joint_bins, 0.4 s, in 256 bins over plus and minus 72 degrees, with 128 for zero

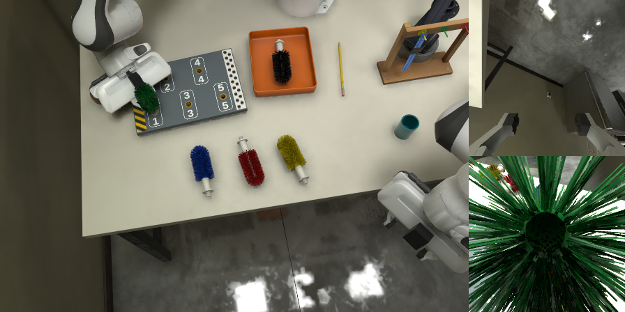R joints -45 45 27 111 48 55 40, 626 -413 51, 14 84 -53, 99 -17 0, 17. L joints 50 0 -37 158 7 -3 2, 516 263 170, 40 -9 -91, 9 99 -5, 70. Camera 826 150 1013, -23 -29 -93, -68 73 -6

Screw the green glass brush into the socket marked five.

141 144 121 92 90 169 128 43 128 128 128 128 128 128 128 224
